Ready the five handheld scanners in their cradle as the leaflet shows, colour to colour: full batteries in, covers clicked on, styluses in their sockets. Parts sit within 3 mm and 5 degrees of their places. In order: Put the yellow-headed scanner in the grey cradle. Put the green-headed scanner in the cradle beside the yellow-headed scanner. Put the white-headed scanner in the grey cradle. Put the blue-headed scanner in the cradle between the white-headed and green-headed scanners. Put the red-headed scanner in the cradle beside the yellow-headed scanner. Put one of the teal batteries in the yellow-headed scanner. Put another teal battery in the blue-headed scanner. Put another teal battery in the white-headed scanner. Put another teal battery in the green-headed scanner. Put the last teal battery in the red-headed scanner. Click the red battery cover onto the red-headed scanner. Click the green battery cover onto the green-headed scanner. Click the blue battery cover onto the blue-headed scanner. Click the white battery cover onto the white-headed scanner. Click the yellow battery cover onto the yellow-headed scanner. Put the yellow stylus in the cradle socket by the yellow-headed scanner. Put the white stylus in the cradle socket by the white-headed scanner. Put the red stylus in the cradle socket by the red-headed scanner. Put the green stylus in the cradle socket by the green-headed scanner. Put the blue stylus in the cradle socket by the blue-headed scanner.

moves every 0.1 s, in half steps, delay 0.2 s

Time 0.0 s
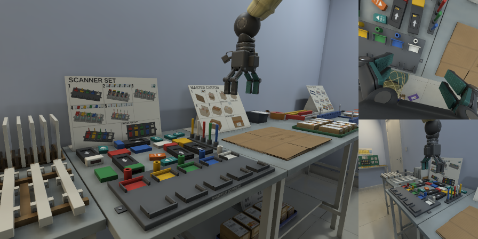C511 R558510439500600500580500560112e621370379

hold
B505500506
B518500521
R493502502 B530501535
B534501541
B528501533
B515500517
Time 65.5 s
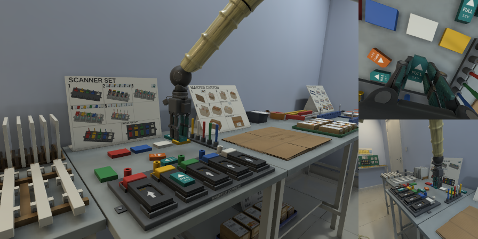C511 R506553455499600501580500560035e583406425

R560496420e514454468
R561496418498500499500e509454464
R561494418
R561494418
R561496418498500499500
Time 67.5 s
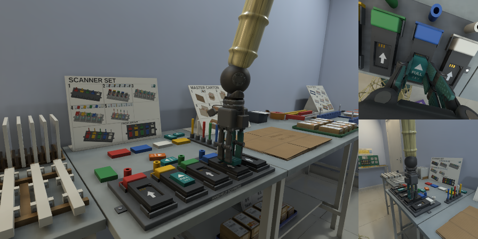C511 R543556406500600500580501560035e577383400

R500510500
R500508500
R500506500
hold
hold
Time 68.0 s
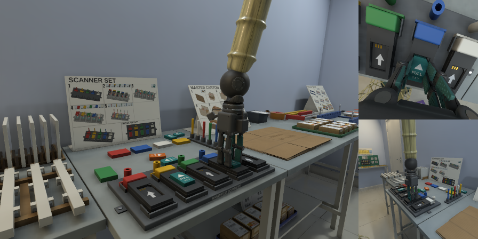C511 R543559407500600500580500560035e573385400

R498504499500500500513
hold
hold
R500500500
R500486500
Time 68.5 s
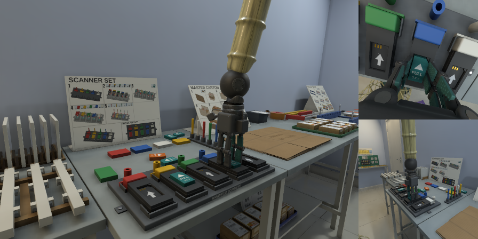C511 R543559406500600500580500560047e572385400

R498466499
R486456495
R466460489500496500500
R453474500500490500500
R449490522500482500500e525516534
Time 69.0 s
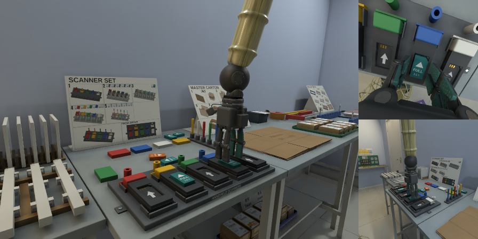C511 R540552406499600500580500560048e579380398

R455498547500474500500e536532559
R465502571499468502500e546540569
R471502583499466502500e555546571
R474500585500464500500e556550569
R476500589500464500500e551550563
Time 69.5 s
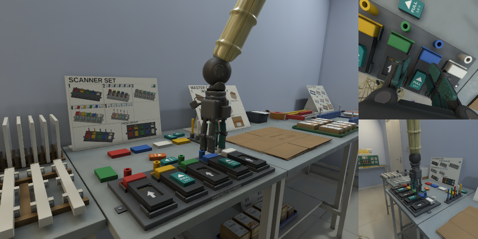C511 R529550415499600500566500575048e586386409

R477500588500464500500e544552555
R477500588502464501500e537552550
R476500589502464501500e531552546
R476500589502464501500e526554542
R476502589502464501500e520554537
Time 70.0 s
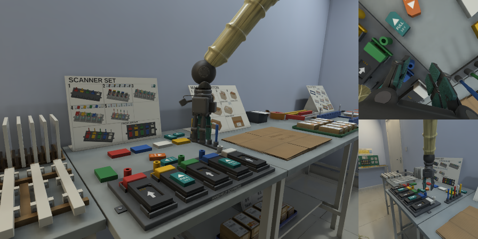C511 R522549442500600499533501594048e602404429

R476500589502464501500e512552534
R475500586502464501500e507550530
R475500586502466501500e501552528
R475500586502466501500e498552526
R476500589502464501500e492552524
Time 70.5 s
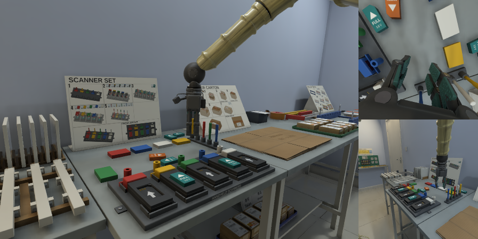C511 R516549465499600499502501600048e606417437

R476500589502464501500e487552520
R475500586502464501500e481552518
R474500585503464500500e475554516
R473500587503464500500
R474502588502464501500
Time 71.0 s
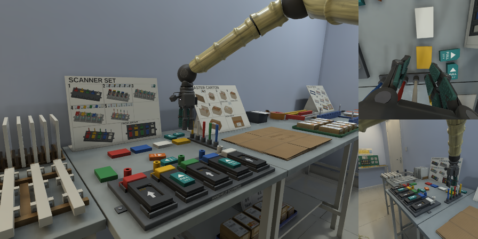C511 R510549490499600499468501595048e603432444

R474510585502466501500
R476524579502468501500
R480536557502474501500
R487542530504486501500
R494532511
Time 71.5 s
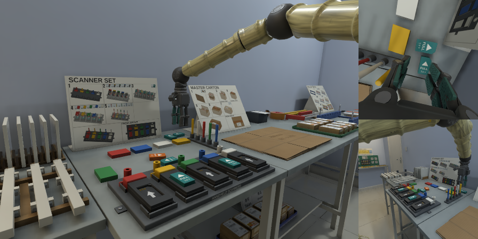C511 R503553516500600499437501578048e590453447

R497512500
R497502498502500501500
R495500496
hold
hold
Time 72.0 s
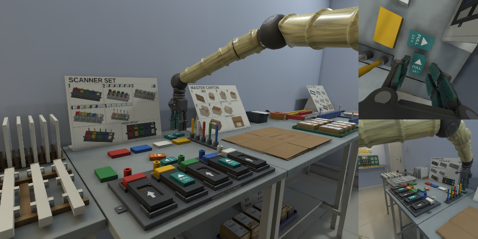C511 R502559519499600500434499575048e588456447

R503498500
hold
hold
R500512497
R501526496
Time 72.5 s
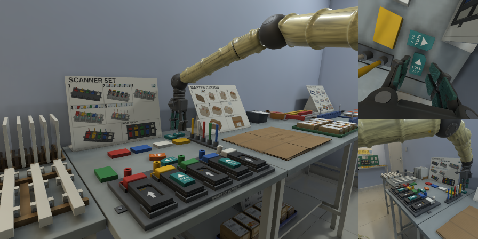C511 R502559519499600500434499575048e588456447

R501530496
R500524497
R498512499
hold
R501498498
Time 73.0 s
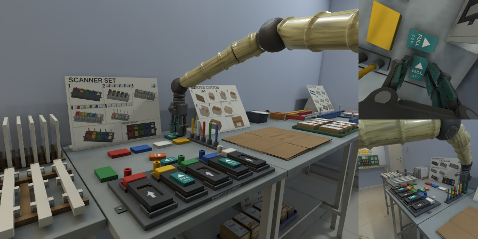C511 R502565518499600500434499575048e587458447

R501500498501498498479
hold
R498498499500500500500
Re506504502
R500496500
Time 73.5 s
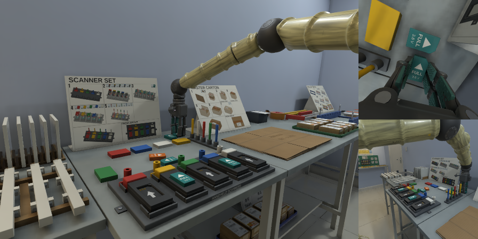C511 R502565518500600501433499575035e587459447

R498478499
R494456495
R484446485500502500500
R473450472500506500500
R474470458500512500500
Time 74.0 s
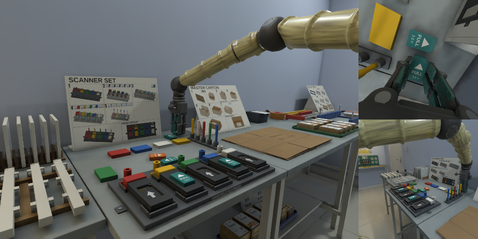C511 R501559518499600501434499575035e588454447

R487488448498518499500e508472496
R513496435498528499500
R535496429500534500500
R549494427500536500500
R551494425497536500500e555444493
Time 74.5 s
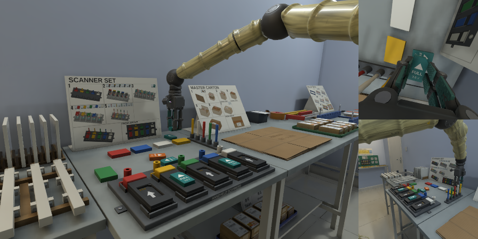C511 R499554506500600501446499584035e590446445

R552494427497536500500e555450493
R557496427498536499500
R558496429498536499500
R557494427498536499500
R555494429498538499500e536452482
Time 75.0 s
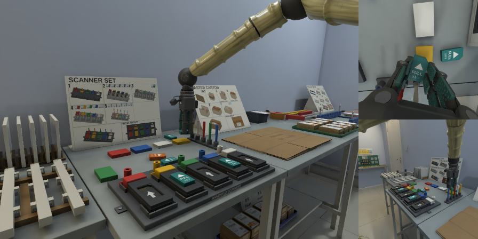C511 R512553486499600501478499597035e604429443

R555496429498538499500e534454481
R555496429498536499500e527452478
R554494428498536499500e520450473
R554494428498536499500e516450472
R554496428498536499500e511450468
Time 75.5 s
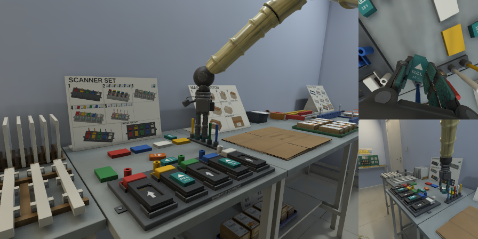C511 R529552464499600501516499599035e614412435

R553496429498536499500e505450466
R554496428498536499500e502450464
R554494428498536499500e496448462
R554494428498536499500e488448459
R554496428498536499500e483448455
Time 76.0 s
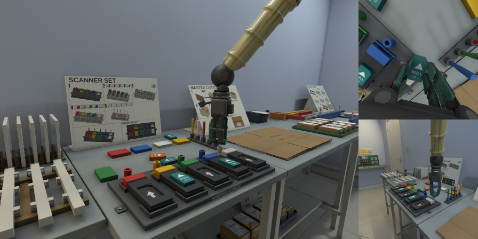C511 R543552446499600500546500589035e616400428

R551496431501536498500e476452452
R551498435501532498500e469456454
R545502443498528499500e463464460
R529510462498520499500e461482476
R514516478498510499500
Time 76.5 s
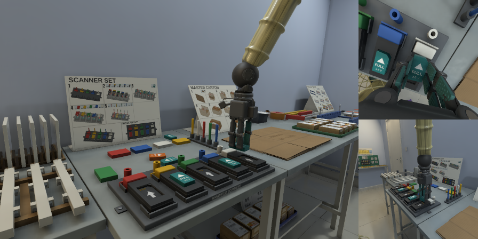C511 R558551427499600501573500568035e610386415

R506514492498504499500
hold
hold
hold
hold
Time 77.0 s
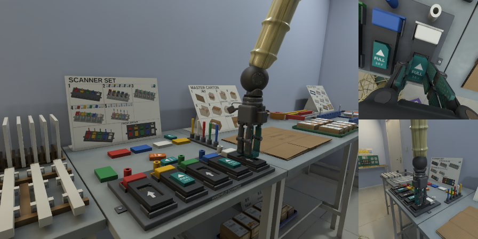C511 R562554421500600499580501560035e603384412

hold
R498504499502500501500
R498510499
R498512499502502501500
R500512500
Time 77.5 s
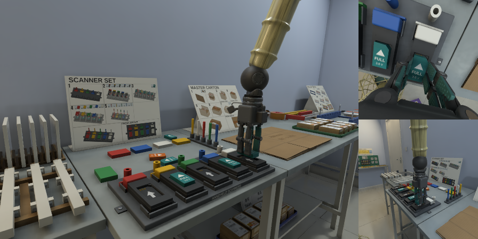C511 R562555421499600500580501560035e601384411

R500510500
R500508500
R500506500
R498506499
R500504497
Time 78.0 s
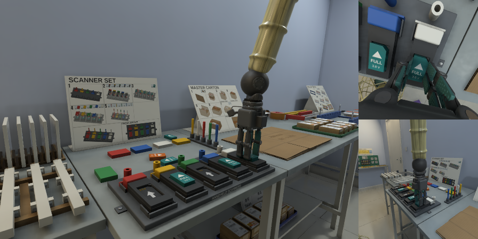C511 R562558421499600501580501560035e595385411

hold
hold
R500502500500500500513
hold
R500502500
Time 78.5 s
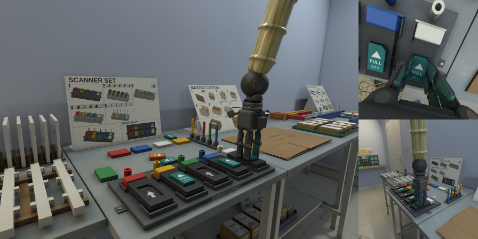C511 R562558421499600500580501560035e595386412

hold
R497490500
R494476505
R480470523
R460476550500498500500e560516530
